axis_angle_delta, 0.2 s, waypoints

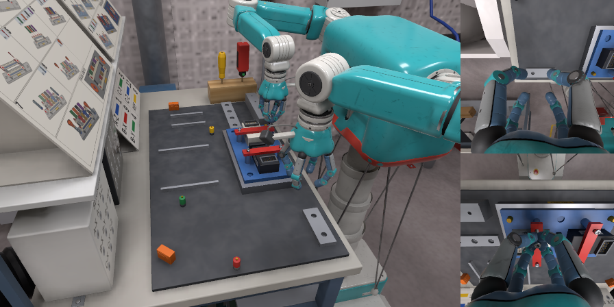R 321 -55 119, 2 2 -100, 71 71 3, 0, tips 0 -6 122, 6 0 123, 0 7 123, -6 0 123. L 370 310 200, 0 0 -100, 71 -71 0, 45, tips 0 29 123, 29 0 123, 0 -29 123, -29 0 123. Base. Camera 625 780 636, -17 -79 -60, -98 21 1

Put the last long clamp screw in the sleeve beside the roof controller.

right position: 0.0 -0.1 -0.5; thumb: 0.0 1.0 -0.6; index: -1.8 0.0 -1.1; middle: 0.1 -1.5 -1.0; ring: 1.7 0.0 -1.1
left position: 0.0 0.0 0.0; gripper: 4.4; thumb: 0.0 0.1 0.0; index: 0.0 0.0 0.0; middle: 0.0 0.0 0.1; ring: 0.0 0.0 0.0
base: 0.0 0.0 0.0
